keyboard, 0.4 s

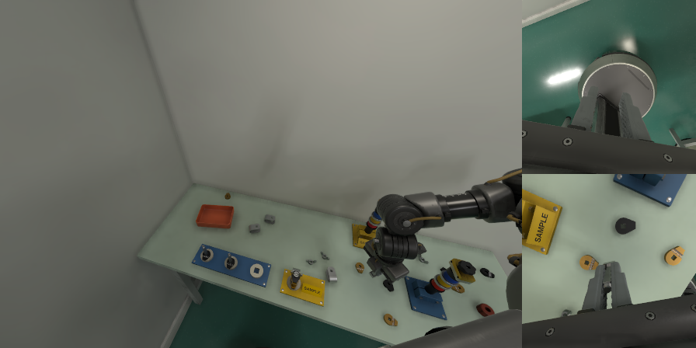R 377 655 262, 21 97 7, 34 0 -94, 7. L -283 729 -1, 0 100 0, 74 0 67, 30. Base. Camera 748, 0 67 74, 100 0 0

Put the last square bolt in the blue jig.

R> a109 r11 w28 q38 x7
